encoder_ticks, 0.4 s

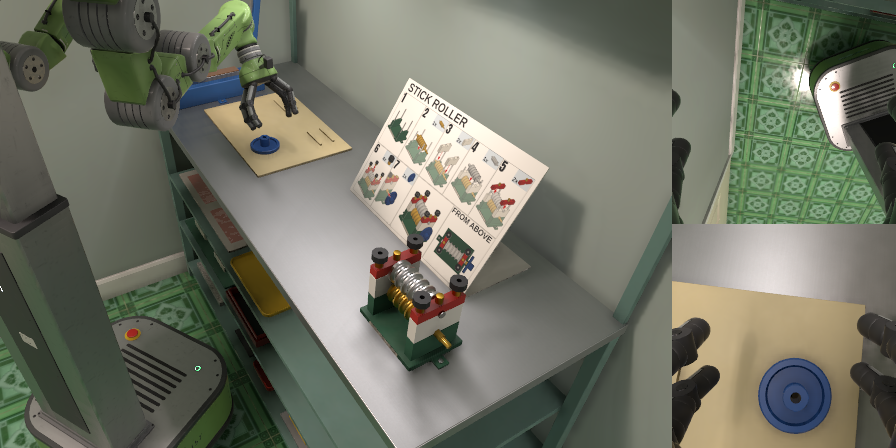R joints -16 10 74 8 93 145 -25, 513 -188 112, -22 -53 -82, -92 38 0, 93, tips 18 -55 146, 18 55 147, -18 55 147, -18 -55 147. L joints 10 -38 93 63 74 -163 131, 418 258 161, 0 0 -100, -38 -92 0, 126, tips 18 74 147, 18 -74 147, -18 -74 147, -18 74 147. Torso joints 714. Base. Camera -535 -936 809, 68 36 -63, 48 -88 2
1863,2159,2884,2135,3108,3703,1759,93,18,-55,146,18,55,147,-18,55,147,-18,-55,147,2163,1614,3111,2760,2885,191,3539,126,18,74,147,18,-74,147,-18,-74,147,-18,74,147,714,0,0,2048

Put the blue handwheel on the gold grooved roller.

1770,1930,2980,2286,3164,3460,1652,94,18,-55,146,18,55,147,-18,55,147,-18,-55,147,2163,1615,3110,2760,2885,191,3539,126,18,74,147,18,-74,147,-18,-74,147,-18,74,147,714,0,0,2048
